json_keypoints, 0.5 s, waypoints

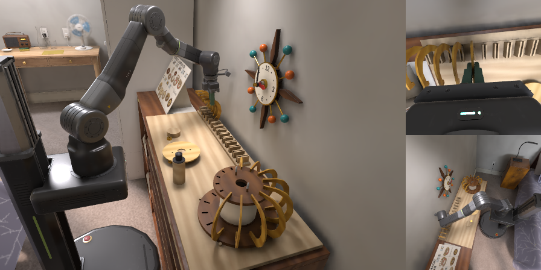R 635 295 151, 10 0 -100, 0 -100 0, 5. Base. Camera 196 -855 655, 28 82 -49, 95 -31 4
{"arm": {"points": [623.7, 294.7, 270.8, 635.4, 306.8, 151.4, 635.3, 282.3, 151.4]}, "base": [0.0, 0.0, 0.000]}

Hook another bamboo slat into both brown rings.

{"arm": {"points": [610.5, 268.9, 317.5, 623.5, 277.0, 198.1, 620.8, 257.2, 198.1]}, "base": [-0.1, 0.1, 0.000]}
